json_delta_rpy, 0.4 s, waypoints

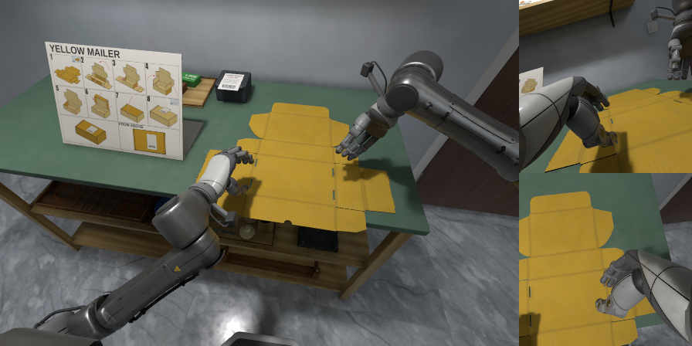R 626 -151 105, -35 60 -72, 63 -42 -66, 33, tips 15 27 133, 24 75 135, 6 76 135, -11 76 131. L 536 93 73, 53 -39 -75, -83 -5 -56, 53, tips 13 -16 134, 25 -85 135, 6 -86 135, -11 -86 131. Base. Camera 132 9 562, 64 8 -76, 12 -99 0

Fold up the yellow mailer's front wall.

{"right": {"position": {"x": 1.7, "y": 87.9, "z": -38.6}, "rotation": {"roll": -6.9, "pitch": 9.4, "yaw": -29.4}, "grip": 0.29, "thumb": {"thumb_x": 0.0, "thumb_y": -0.4, "thumb_z": 0.9}, "index": {"index_x": 0.1, "index_y": -0.4, "index_z": 0.4}, "middle": {"middle_x": 0.0, "middle_y": -1.0, "middle_z": 0.0}, "ring": {"ring_x": 0.0, "ring_y": -0.2, "ring_z": 0.0}}, "left": {"position": {"x": -97.4, "y": -42.2, "z": -34.1}, "rotation": {"roll": -0.1, "pitch": -15.3, "yaw": -4.3}, "thumb": {"thumb_x": -0.2, "thumb_y": 0.0, "thumb_z": 0.0}, "middle": {"middle_x": 0.1, "middle_y": 0.5, "middle_z": -0.1}, "ring": {"ring_x": 0.0, "ring_y": 0.1, "ring_z": 0.0}}, "base": {"forward": -0.5, "left": 0.4, "turn_left": 0.0}}
